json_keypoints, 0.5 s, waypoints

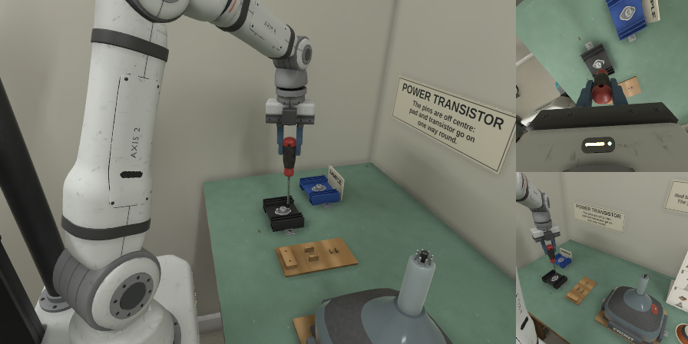R 439 301 960, 1 -1 -100, 92 -39 1, 31. Camera 189 -386 1285, 21 86 -47, 97 -24 -1
{"arm": {"points": [438.1, 302.0, 1080.1, 415.5, 310.6, 959.8, 462.4, 290.5, 960.4]}}

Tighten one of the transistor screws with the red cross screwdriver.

{"arm": {"points": [440.8, 301.4, 1078.9, 440.5, 320.9, 958.6, 440.6, 279.2, 959.1]}}
